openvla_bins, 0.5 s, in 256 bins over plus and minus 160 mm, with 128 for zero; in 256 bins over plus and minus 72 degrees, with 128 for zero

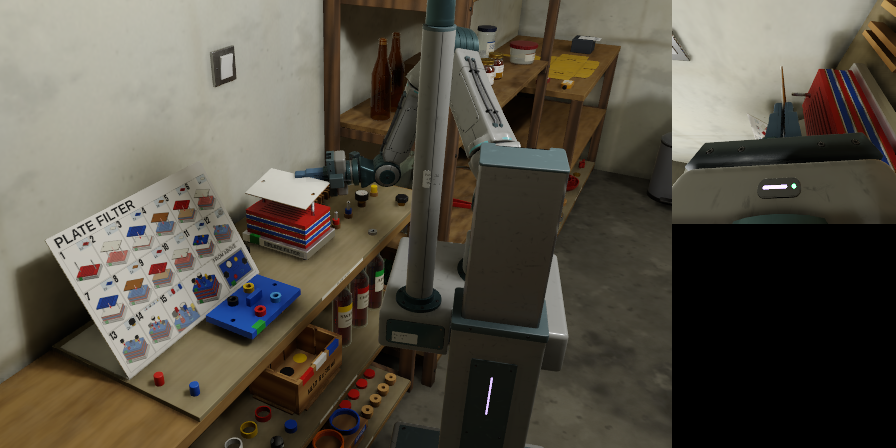R -93 -122 1595, -100 8 5, 9 78 62, 3. Base. Camera 833, 0 -88 -48

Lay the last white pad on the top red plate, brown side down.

127 141 136 127 128 128 1 128 128 128
